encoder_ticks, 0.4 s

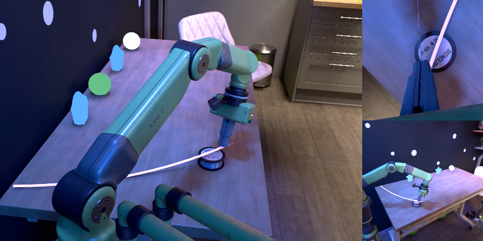R joints -16 56 58 -32 102 -33, 457 126 935, -30 -9 -95, -30 96 0, 0. Camera -190 -466 1512, 56 67 -50, 78 -62 4
1870,2685,2704,1683,3205,1672,0

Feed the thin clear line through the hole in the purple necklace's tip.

1870,2682,2710,1687,3197,1677,0
